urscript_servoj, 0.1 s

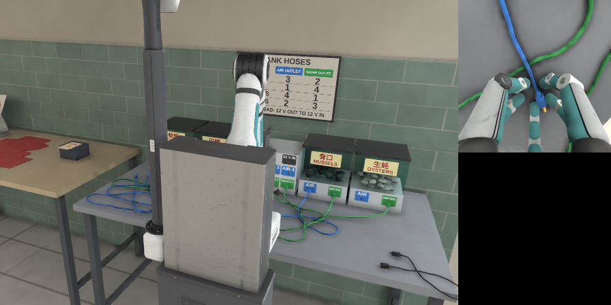R joints -10 21 136 1 23 -130, 413 61 15, 0 0 -100, -75 66 0, 36, tips 0 -26 146, 25 -8 146, 16 21 147, -16 21 147, -25 -8 146. Torso joints 619. Base. Camera -824 -307 751, 88 34 -34, 37 -93 2
servoj([-0.1677, 0.3638, 2.3711, 0.0100, 0.4073, -2.2676])
rq_move(196)
set_thumb([0.000, -0.026, 0.146])
set_index([0.025, -0.008, 0.146])
set_middle([0.016, 0.021, 0.147])
set_ring([-0.016, 0.021, 0.147])
set_little([-0.025, -0.008, 0.146])
set_torso([0.619])
set_base([0.000, 0.000, 0.0000])

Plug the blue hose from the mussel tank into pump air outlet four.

servoj([-0.1674, 0.3668, 2.3717, 0.0097, 0.4052, -2.2668])
rq_move(225)
set_thumb([0.000, -0.016, 0.146])
set_index([0.015, -0.005, 0.146])
set_middle([0.010, 0.013, 0.147])
set_ring([-0.010, 0.013, 0.147])
set_little([-0.015, -0.004, 0.146])
set_base([0.000, 0.000, 0.0001])
